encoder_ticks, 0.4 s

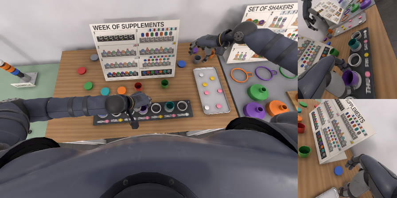R joints 47 68 -62 102 79 -45 -12, 520 -300 152, 0 0 -100, 76 64 0, 59, tips 15 10 125, 24 83 125, 6 84 126, -10 40 66, -21 39 59. L joints 42 38 -94 124 18 -54 38, 304 6 47, 0 0 -100, -50 87 0, 37, tips 15 -19 124, 24 -71 126, 6 -71 125, -10 -42 56, -22 -42 51. Torso joints 809. Base. Head -6 69. Camera 106 -6 674, 36 -4 -93, -10 -100 0
2582,2818,1346,3211,2949,1538,1917,59,15,10,125,24,83,125,6,84,126,-10,40,66,-21,39,59,2524,2477,978,3456,2250,1434,2479,37,15,-19,124,24,-71,126,6,-71,125,-10,-42,56,-22,-42,51,809,0,0,2048,1984,2830

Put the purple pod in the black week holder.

2582,2817,1346,3210,2949,1538,1917,59,15,10,125,24,83,125,6,84,126,-10,40,65,-21,39,59,2521,2476,978,3449,2247,1440,2479,22,16,-30,122,23,-65,124,6,-66,124,-11,-42,57,-22,-42,51,809,0,0,2048,1984,2829
